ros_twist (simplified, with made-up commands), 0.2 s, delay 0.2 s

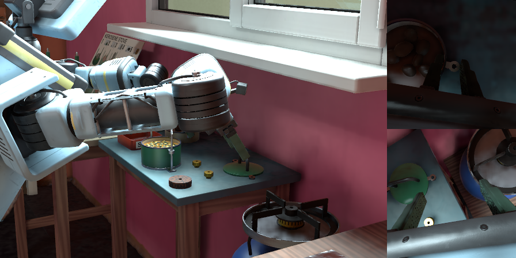R 564 -319 843, 49 -22 -84, -43 -90 -1, 88. L 694 51 780, 50 -16 -85, -32 -95 -1, 27. Base. Camera -342 -1289 1255, 60 76 -26, 79 -62 1

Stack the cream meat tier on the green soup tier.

right_twist: {linear: {x: 0.000, y: 0.000, z: 0.000}, angular: {x: 0.00, y: 0.00, z: 0.00}}
right_gripper: {position: 0.088}
left_twist: {linear: {x: -0.010, y: 0.000, z: 0.021}, angular: {x: 0.00, y: 0.00, z: 0.00}}
left_gripper: {position: 0.000}
cmd_vel: {linear: {x: 0.000, y: 0.000}, angular: {z: 0.00}}
